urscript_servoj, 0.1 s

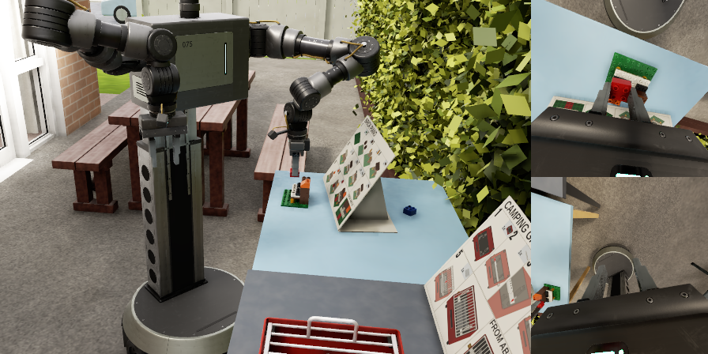R joints 120 47 -116 136 -73 11 12, 394 -300 318, 0 0 -100, -28 -96 0, 46. L joints 90 31 -128 139 -63 -28 -119, 313 241 129, 0 0 -100, -76 65 0, 31. Torso joints 788. Base. Camera 1474 -885 804, -70 60 -40, 64 77 3
servoj([2.0958, 0.8167, -2.0293, 2.3693, -1.2769, 0.2000, 0.2131]) # right
rq_move(148) # right
servoj([1.5688, 0.5349, -2.2269, 2.4189, -1.1027, -0.4800, -2.0768]) # left
rq_move(184) # left
set_torso([0.788])
set_base([0.000, 0.000, 0.0000])

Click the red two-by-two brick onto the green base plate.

servoj([2.0943, 0.8159, -2.0296, 2.3696, -1.2763, 0.1981, 0.2141]) # right
servoj([1.4504, 0.5374, -2.2469, 2.4402, -1.1256, -0.6189, -2.1544]) # left
rq_move(255) # left
set_base([0.000, 0.000, 0.0005])
